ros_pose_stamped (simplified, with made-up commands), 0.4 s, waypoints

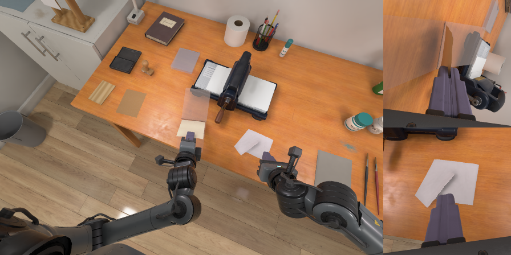R 433 -166 126, 62 17 -77, 26 -97 0, 0. L 415 109 92, 79 21 -57, 55 14 82, 2. Base. Head 22 69. Camera 212 21 754, 33 14 -93, 38 -93 0
right_pose: {position: {x: 0.4335, y: -0.1662, z: 0.1260}, orientation: {x: -0.932, y: -0.122, z: -0.339, w: 0.046}}
right_gripper: {position: 0.0000}
left_pose: {position: {x: 0.4154, y: 0.1092, z: 0.0924}, orientation: {x: 0.542, y: 0.701, z: 0.367, w: 0.281}}
left_gripper: {position: 0.0016}
base: {forward: 0.0000, left: 0.0000, turn_left: 0.000}
head: {pan: 0.389, tilt: 1.201}

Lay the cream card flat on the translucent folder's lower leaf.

right_pose: {position: {x: 0.4335, y: -0.1663, z: 0.1260}, orientation: {x: -0.932, y: -0.122, z: -0.339, w: 0.046}}
right_gripper: {position: 0.0005}
left_pose: {position: {x: 0.4122, y: 0.1079, z: 0.0739}, orientation: {x: 0.542, y: 0.702, z: 0.367, w: 0.281}}
left_gripper: {position: 0.0000}
base: {forward: 0.0000, left: 0.0002, turn_left: 0.000}
